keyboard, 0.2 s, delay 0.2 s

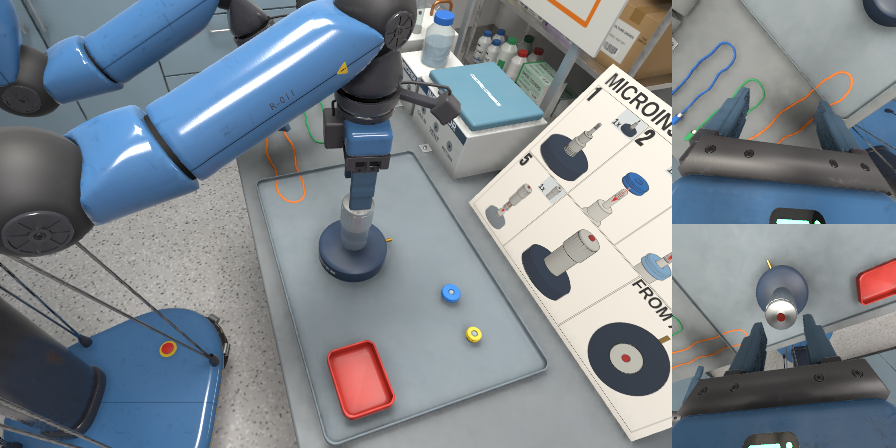R 44 389 373, 1 100 0, 9 0 -100, 48. L -54 442 613, 42 90 -6, -53 20 -82, 83. Camera 564, 3 79 62, 100 -4 0

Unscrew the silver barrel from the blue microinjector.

R> d1 f5 w2 e7 z23
